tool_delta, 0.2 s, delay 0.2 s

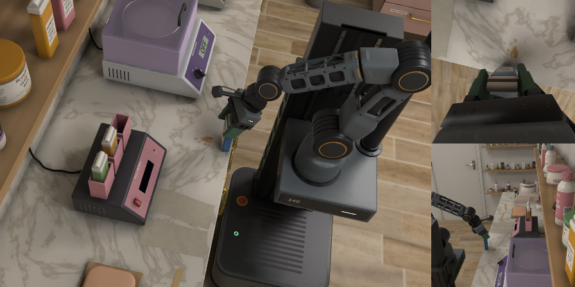R 164 1108 834, -45 89 -9, -20 0 98, 52. Camera 2097, 9 82 57, 99 -12 0

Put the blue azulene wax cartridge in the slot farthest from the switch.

R555501465498500503490
